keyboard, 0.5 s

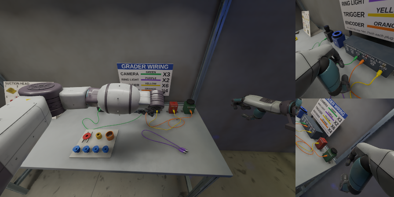R 522 390 420, 2 91 41, -44 -36 83, 16, tips 24 32 133, 26 84 135, 9 54 93. L -9 495 513, 20 95 23, 87 -6 -48, 15, tips 24 -34 133, 26 -83 135, 8 -54 93. Base. Camera 1491, 0 57 82, 100 0 0

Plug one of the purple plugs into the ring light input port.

L> d17 f9 s53 i7 e29 j10
